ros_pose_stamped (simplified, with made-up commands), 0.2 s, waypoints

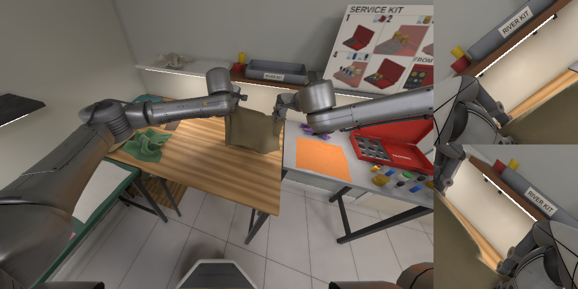R 662 -260 253, 24 0 -97, 97 -2 24, 3, tips 16 36 135, 26 55 136, 7 56 137, -11 54 132. L 733 -81 253, 23 -9 -97, -90 37 -24, 4, tips 16 -37 135, 26 -57 136, 2 -56 136, -11 -52 132. Base. Head 0 45. Camera 138 -2 613, 70 0 -71, 0 -100 0
right_pose: {position: {x: 0.6623, y: -0.2597, z: 0.2528}, orientation: {x: 0.710, y: 0.693, z: 0.087, w: 0.087}}
right_gripper: {position: 0.0032}
right_thumb: {thumb_x: 0.0161, thumb_y: 0.0363, thumb_z: 0.1349}
right_index: {index_x: 0.0261, index_y: 0.0551, index_z: 0.1360}
right_middle: {middle_x: 0.0068, middle_y: 0.0564, middle_z: 0.1374}
right_ring: {ring_x: -0.0114, ring_y: 0.0543, ring_z: 0.1323}
left_pose: {position: {x: 0.7331, y: -0.0810, z: 0.2534}, orientation: {x: -0.553, y: 0.824, z: -0.100, w: 0.069}}
left_gripper: {position: 0.0036}
left_thumb: {thumb_x: 0.0162, thumb_y: -0.0366, thumb_z: 0.1349}
left_index: {index_x: 0.0259, index_y: -0.0567, index_z: 0.1365}
left_middle: {middle_x: 0.0015, middle_y: -0.0561, middle_z: 0.1363}
left_ring: {ring_x: -0.0114, ring_y: -0.0519, ring_z: 0.1318}
base: {forward: 0.0000, left: 0.0000, turn_left: 0.000}
head: {pan: -0.001, tilt: 0.786}

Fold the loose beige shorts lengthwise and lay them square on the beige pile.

right_pose: {position: {x: 0.6513, y: -0.2564, z: 0.2991}, orientation: {x: 0.705, y: 0.694, z: 0.106, w: 0.104}}
right_gripper: {position: 0.0000}
right_thumb: {thumb_x: 0.0231, thumb_y: 0.0840, thumb_z: 0.1098}
right_index: {index_x: 0.0171, index_y: 0.0273, index_z: 0.1211}
right_middle: {middle_x: 0.0051, middle_y: 0.0382, middle_z: 0.1273}
right_ring: {ring_x: -0.0113, ring_y: 0.0517, ring_z: 0.1313}
left_pose: {position: {x: 0.7234, y: -0.0765, z: 0.2999}, orientation: {x: -0.551, y: 0.821, z: -0.121, w: 0.086}}
left_gripper: {position: 0.0000}
left_thumb: {thumb_x: 0.0225, thumb_y: -0.0824, thumb_z: 0.1103}
left_index: {index_x: 0.0181, index_y: -0.0288, index_z: 0.1221}
left_middle: {middle_x: 0.0051, middle_y: -0.0418, middle_z: 0.1285}
left_ring: {ring_x: -0.0110, ring_y: -0.0517, ring_z: 0.1318}
base: {forward: -0.0001, left: -0.0001, turn_left: 0.000}
head: {pan: 0.000, tilt: 0.787}
